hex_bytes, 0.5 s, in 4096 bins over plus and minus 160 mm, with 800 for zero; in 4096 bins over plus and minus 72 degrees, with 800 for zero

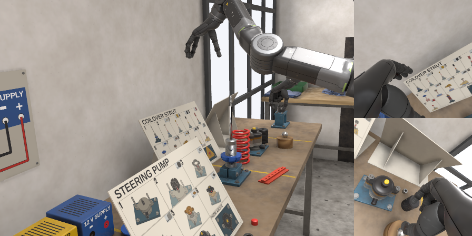R 477 348 1598, 0 100 0, -75 0 66, 24, tips 15 20 125, 15 74 125, 7 44 74, -10 40 66, -21 39 60. L 104 65 1316, 0 100 0, 88 0 -47, 96, tips 15 12 123, 21 -106 124, 4 -106 125, -13 -107 122, -28 -104 102. Base. Camera 567, -1 23 97, 100 5 0

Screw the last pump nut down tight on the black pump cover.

8027F47F9800800800C008008008008008008008008008008008008008008008007FF7FA804800800800000800800800800800800800800800800800800800800800800800800
